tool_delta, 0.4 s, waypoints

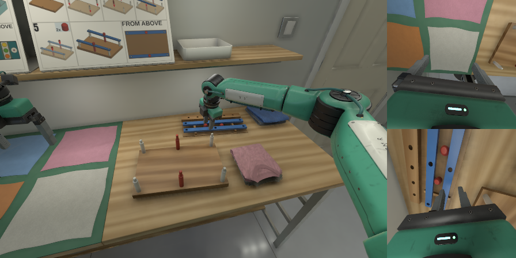R 70 459 627, -3 98 18, 50 17 -85, 34. L -455 308 336, 0 100 0, 99 0 12, 110. Base. Head -7 38. Camera 528, 0 61 79, 100 0 0

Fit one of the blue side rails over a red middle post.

R547503528480496547505 L500500500
